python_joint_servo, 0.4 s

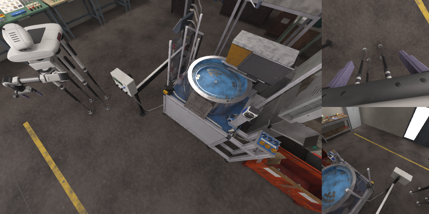R joints -51 111 56 121 50 104 97, 539 -100 274, -5 -3 -100, 2 -100 3, 110. Torso joints 659. Base. Camera 1489 970 1235, -46 11 -88, 25 97 -1
arm.servo_j([-0.897, 1.933, 0.979, 2.109, 0.877, 1.819, 1.696])
arm.gripper.move(0.110)
torso.move(0.659)
base.move(0.000, 0.000, 0.000)

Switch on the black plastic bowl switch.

arm.servo_j([-0.965, 1.827, 0.963, 2.080, 0.666, 1.827, 1.637])
arm.gripper.move(0.058)
